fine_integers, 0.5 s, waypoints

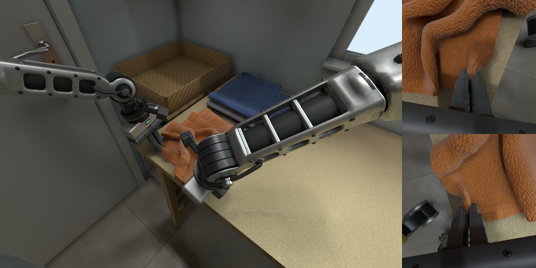R 337 68 17, 24 17 -96, 87 -47 13, 4. L 438 228 16, 4 -29 -96, -93 34 -14, 4. Base. Head 14 46. Camera 117 19 444, 67 17 -72, 24 -97 0
33717,6785,1662,-26343,-16109,-4568,418,43805,22811,1626,16855,-24612,3918,420,0,0,0,2427,8044

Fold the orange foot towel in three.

34310,6398,3922,-26433,-16010,-4558,0,44307,22876,3878,15725,-25236,3797,0,-5,4,1,2454,8029
